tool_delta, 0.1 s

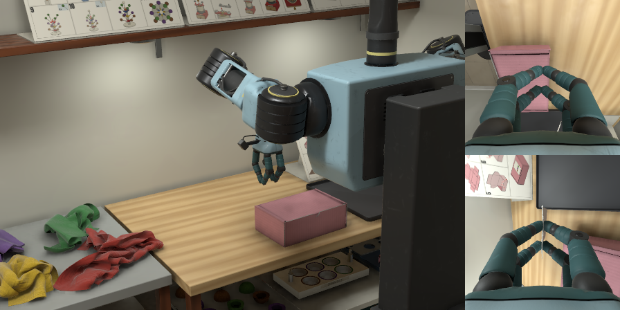R 264 641 1879, -11 74 67, 40 65 -65, 0, tips 18 -4 130, 19 6 130, -19 4 129, -19 -7 130. L 77 671 1762, 0 100 -1, -51 0 86, 0, tips 19 7 130, 19 -6 131, -19 -9 130, -19 5 130. Base. Camera 827, -1 32 95, 100 3 0

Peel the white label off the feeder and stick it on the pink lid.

R452520470500498498501t500515492i500479488m500481490r500517491 L500500500t500499500i500503498m500503499r500496499 B500500500
